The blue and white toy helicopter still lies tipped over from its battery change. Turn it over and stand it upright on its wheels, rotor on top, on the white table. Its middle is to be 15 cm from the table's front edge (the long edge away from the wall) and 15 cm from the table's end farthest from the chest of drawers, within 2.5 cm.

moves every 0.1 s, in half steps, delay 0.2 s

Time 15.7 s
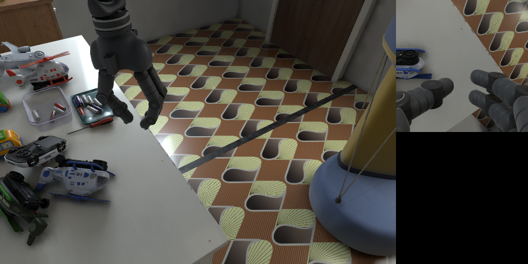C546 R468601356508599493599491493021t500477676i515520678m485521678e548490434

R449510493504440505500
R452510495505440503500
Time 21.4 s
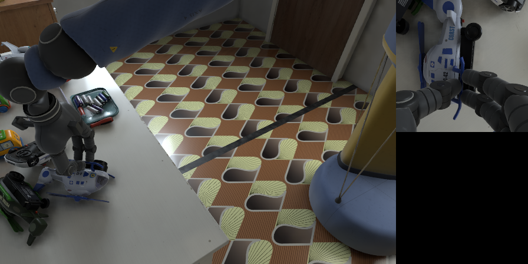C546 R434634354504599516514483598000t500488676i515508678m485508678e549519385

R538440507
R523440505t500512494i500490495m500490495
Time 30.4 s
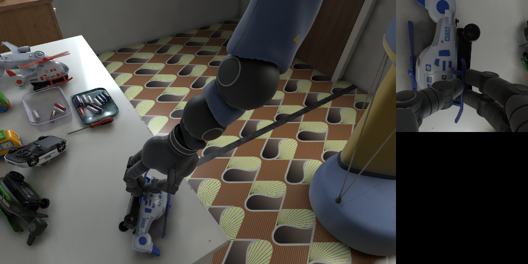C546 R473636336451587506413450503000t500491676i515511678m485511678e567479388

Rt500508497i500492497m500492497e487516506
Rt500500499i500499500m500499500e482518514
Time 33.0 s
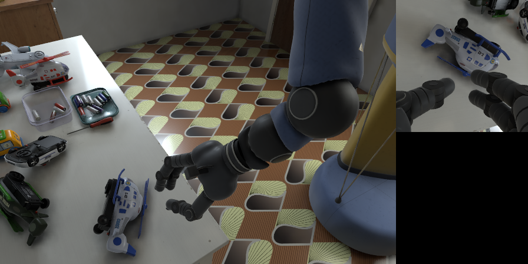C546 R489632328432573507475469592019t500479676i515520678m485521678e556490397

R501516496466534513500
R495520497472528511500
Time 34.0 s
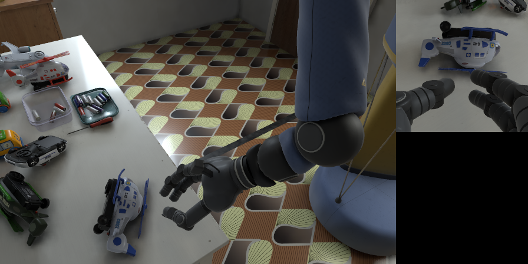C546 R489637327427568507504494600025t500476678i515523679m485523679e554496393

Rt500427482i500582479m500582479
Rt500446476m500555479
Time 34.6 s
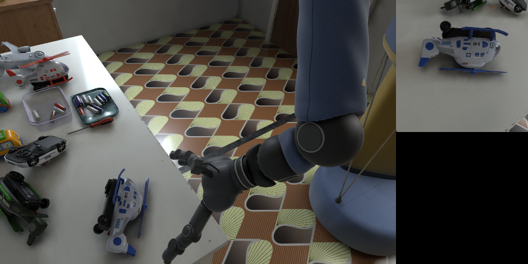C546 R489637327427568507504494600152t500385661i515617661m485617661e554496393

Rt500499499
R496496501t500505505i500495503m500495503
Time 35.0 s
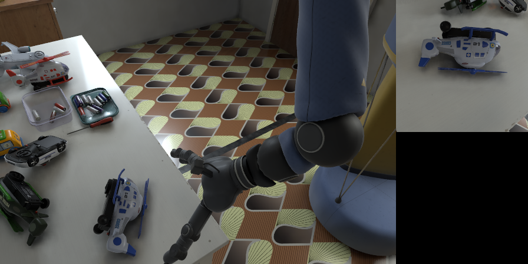C546 R489637327427568507504494600152t500383658i515618660m485617661e554496393

R423510508497492499500t500505504i500495503m500495503
R420522507497492499500t500501501i500499500m500499500
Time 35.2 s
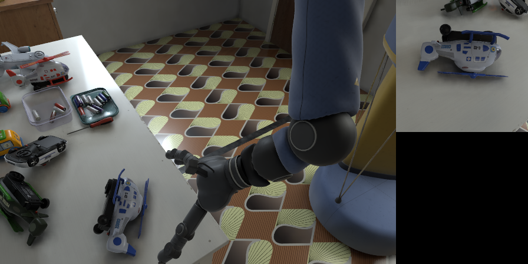C546 R483637327427568506503493600152t500386661i515613663m485612663e553498395

R428530504498494501500t500504503i500496502m500497502e475546512
R442536502t500502502i500498502m500498502
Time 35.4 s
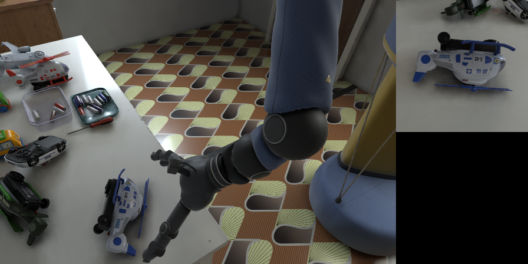C546 R474640327427568504500494600152t500389663i515611664m485610664e550500398

R454534502t500504503i500496503m500497502
R463530503t500510505i500492505m500493504
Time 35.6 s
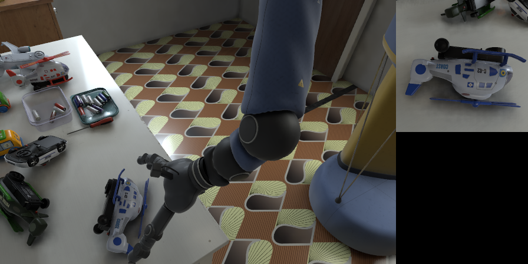C546 R469643328427568504499494600152t500390664i515610664m485610665e549502398

R472524503t500499500i500499501m500500501
R480518502t500497498
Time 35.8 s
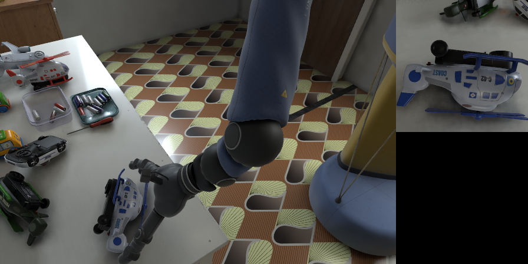C546 R464647328427568503499494600152t500392666i515608666m485608666e548506397

R490508501m500503499
hold
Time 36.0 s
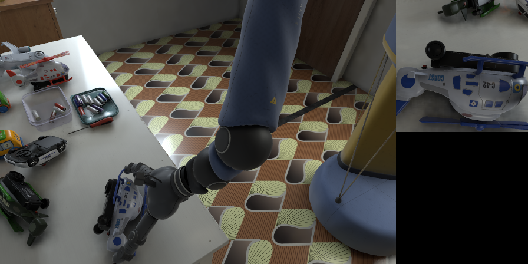C546 R461650328427568503499494600152t500392666i515607667m485608667e547510396

R503494501
hold
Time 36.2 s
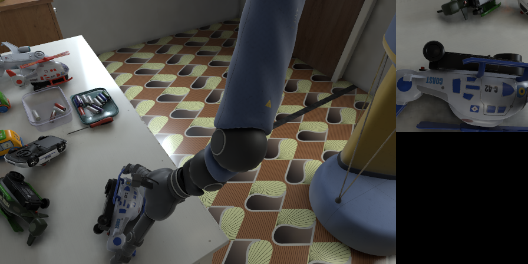C546 R460651328427568503499494600152t500391665i515608667m485608667e547510396

hold
hold
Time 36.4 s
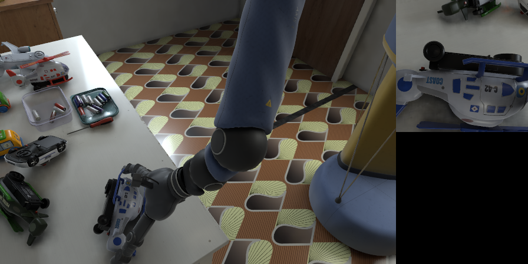C546 R460650328427568503499494600152t500390665i515608667m485608667e547510397

Rt500508506i500491506m500490507
Rt500511508i500487508m500486509
Rt500511508i500488508m500486509
Rt500512507i500489507m500487506
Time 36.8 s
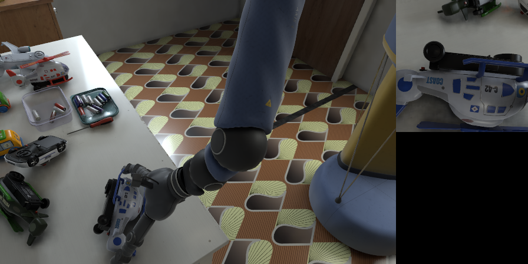C546 R460650328427568503499494600152t500394668i515604669m485604670e547510397

Rt500501501i500502499m500499500
Rt500506502i500496501m500496501
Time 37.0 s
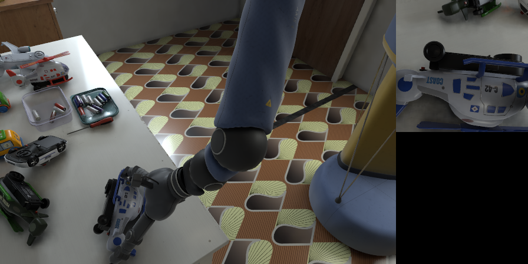C546 R460650328426568503499494600152t500400672i515598674m485595675e547510397

Rt500514505i500490503m500491503
Rt500519508i500485506m500485506
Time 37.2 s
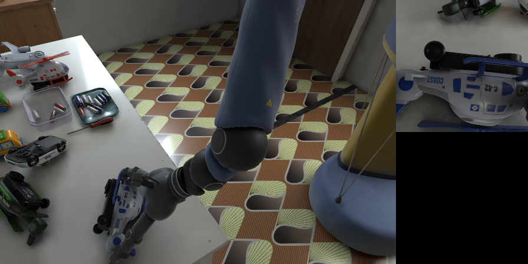C546 R460650328426568503499494600152t500400672i515599673m485595675e547510396

Rt500518507i500485506
Rt500518507i500484506m500485506
R501488502t500519507i500484506m500484506
R501478502
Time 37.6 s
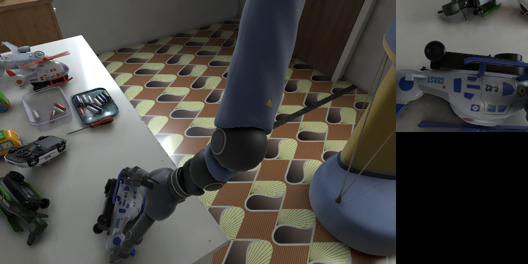C546 R460650328427568503499494600152t500402673i515598674m485594676e547510397

R503464501t500518507
R504452501
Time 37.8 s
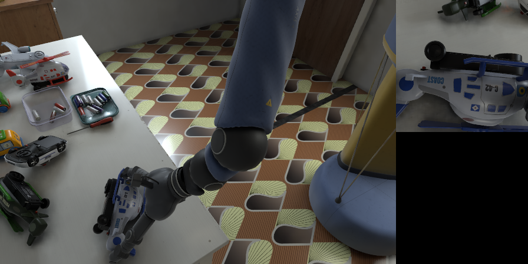C546 R460650328427568503499494600152t500403673i515598674m485594676e547509397

R504444501
R503440501
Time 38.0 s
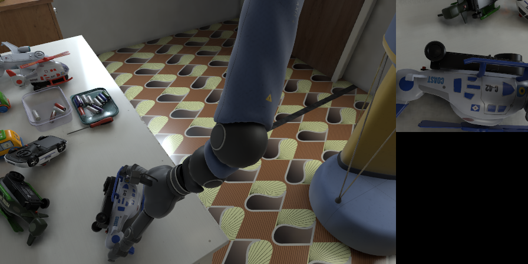C546 R460646328427568503499495600152t500402673i515597674m485594676e547506399

R503454501
R501476502
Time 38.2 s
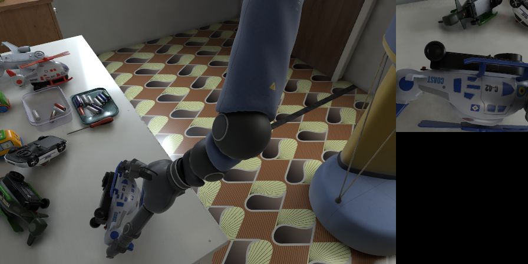C546 R460641328427568503499495600152t500402673i515597674m485593676e548503401

R501492502
hold
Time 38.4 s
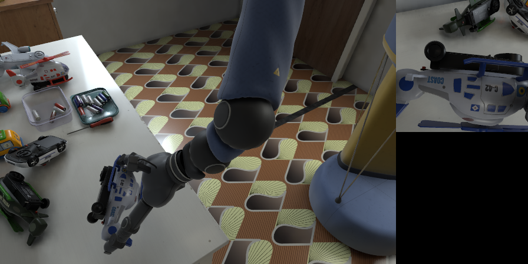C546 R460637328427568502499495600152t500402673i515597674m485593676e548502402

hold
R503472503484502497500
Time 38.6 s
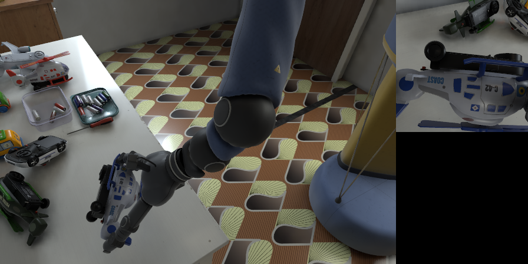C546 R460637328427568503499495600152t500402673i515597674m485593676e548502402

R503452503470506493500e472504595
R504444507461508490500e473500612
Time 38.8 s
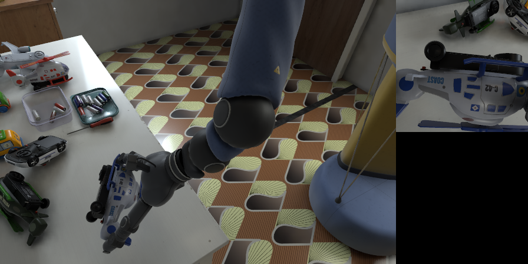C546 R460637328427568502499495600152t500402673i515597674m485593676e548501405

R506456504456508489500e487490595
R508464504453510486500e497478581
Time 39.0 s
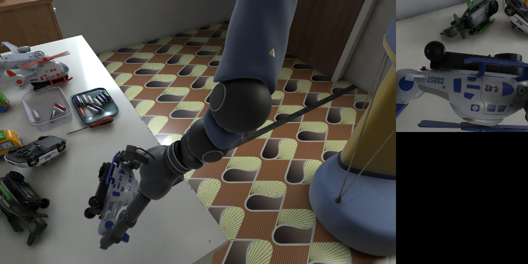C546 R460631328429570495502508600152t500402673i515597674m485593676e545501418

R509472503454510481500e501478575
R510476505453510479500e502482571
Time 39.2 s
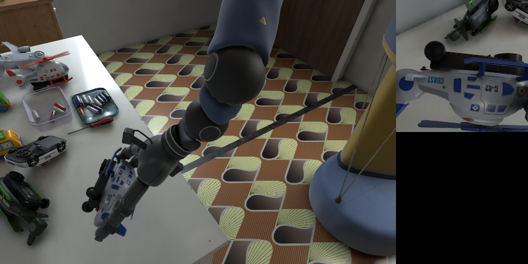C546 R461628328432572486505524597152t500402673i515597674m485593676e545498427

R513484508455510477500e503488566
R513484506455510477500e502492558
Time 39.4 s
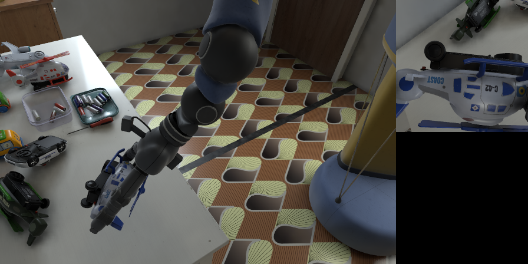C546 R462625328436573476511539591152t500402673i515597674m485593676e545495435

R513488506456510474500t500517507i500483507e503494549
R513490506457510472500e498506553
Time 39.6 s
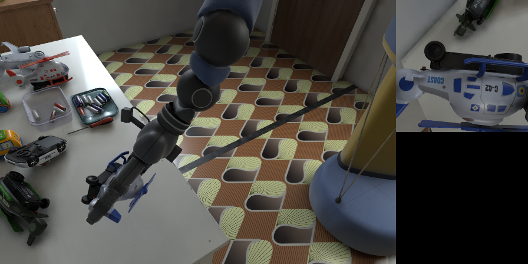C546 R463624328441574467519553583152t500402673i515597674m485593676e546493441

R513492506459510469500e487532571
R513494506460510467500e479554585
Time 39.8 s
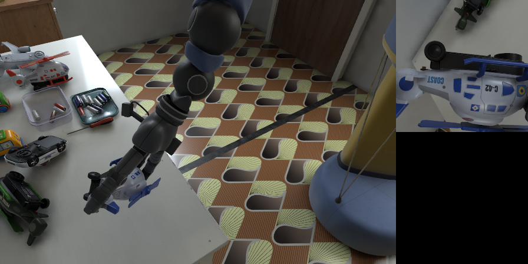C546 R464623329447573457527563573152t500402673i515597674m485593676e547491447

R513496506462508466500e480562580
R514498504463508464500e483562571
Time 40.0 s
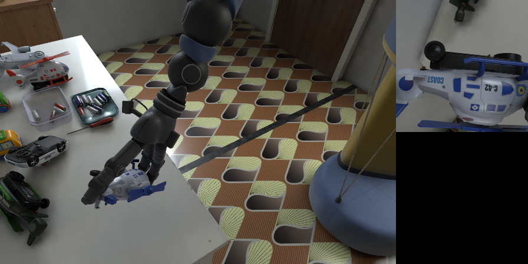C546 R465623329453571448537569562152t500402673i515597674m485593676e545496456

R516500503465508463500
R514500504467506462500
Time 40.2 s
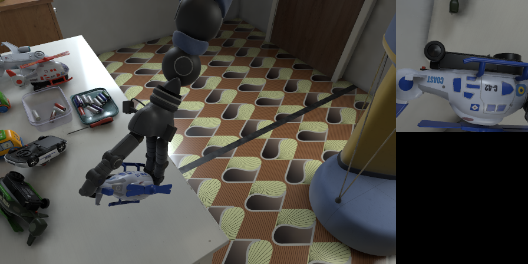C546 R466623329460569440548572551152t500402673i515597674m485593676e544501463

R512502505468506460500
R510504505469506457500
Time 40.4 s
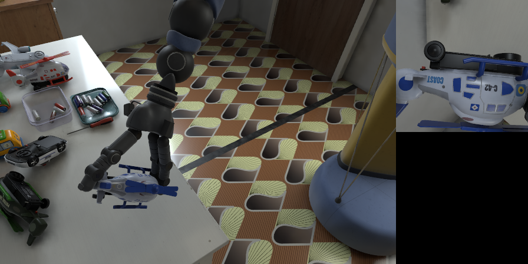C546 R468623329468566433559570540152t500402673i515597674m485593676e543506469

R510506505471506457500
R510510505473504456500
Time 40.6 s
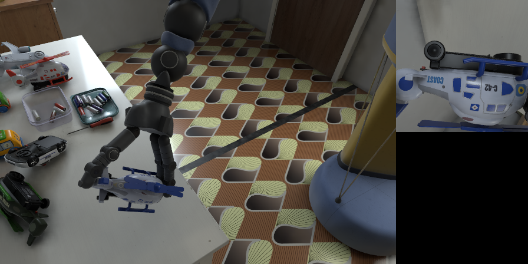C546 R469624329476563426570564531152t500402673i515597674m485593676e542511473

R509512503475502456500
R508516504475502456500
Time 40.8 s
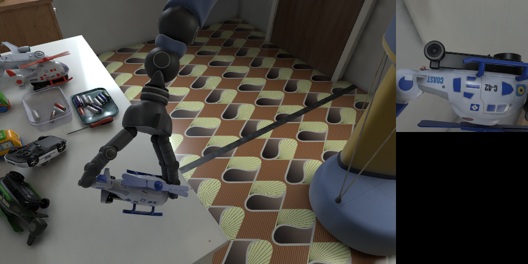C546 R470625329484558420580555523152t500402673i515597674m485593676e541517476

R505520503477502455500
R505526503481500454500
